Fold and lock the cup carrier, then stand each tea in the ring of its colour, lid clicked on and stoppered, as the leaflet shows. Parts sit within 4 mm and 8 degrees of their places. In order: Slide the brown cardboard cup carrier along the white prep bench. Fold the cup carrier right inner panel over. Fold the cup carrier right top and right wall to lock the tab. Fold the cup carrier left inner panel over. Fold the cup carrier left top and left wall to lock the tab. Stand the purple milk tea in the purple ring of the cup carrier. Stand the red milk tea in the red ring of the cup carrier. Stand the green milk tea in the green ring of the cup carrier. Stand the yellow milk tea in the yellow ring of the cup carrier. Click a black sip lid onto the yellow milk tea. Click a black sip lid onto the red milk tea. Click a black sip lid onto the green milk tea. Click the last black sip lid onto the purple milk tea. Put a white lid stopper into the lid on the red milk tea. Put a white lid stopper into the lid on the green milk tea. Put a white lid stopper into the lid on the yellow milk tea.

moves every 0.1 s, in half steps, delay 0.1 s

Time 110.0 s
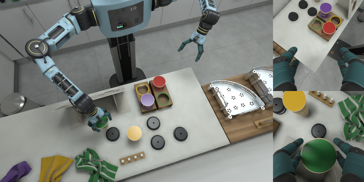C567 R446727302520596481431500427072t519456631i519544631m481548631r481453631e383648364 L573703399469587461422501563104t519560631i519440632m481440631r481560631e590664497

R630458566e562468471
R630460566m500475499r500525498e569474470
R630462566m500474498e578474470
R632464567m500473498e586474472
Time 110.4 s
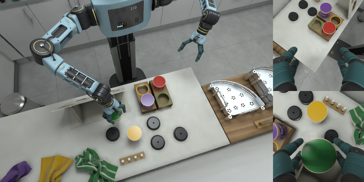C567 R467721312520596481432500427072t519456631i519544631m481548631r481453631e392643359 L573703399469587461422501563104t519560631i519440632m481440631r481560631e590663497

R632466567r500526497e594476475
R633468565m500472498r500527497e601478479
R633470565e605484483
R635474566m500471497r500528497e612486489
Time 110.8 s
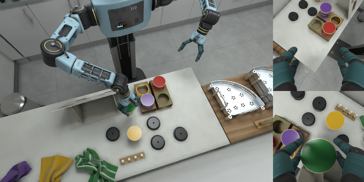C567 R487717321520596481432500427072t519456631i519544631m481548631r481453631e405639355 L573703399469587461422501563104t519560631i519440632m481440631r481560631e590663497

R634478568m500470497e615490495
R634482568e620494503
R634488568501502498500m500469497r500529496e625500510
R632496567m500469496
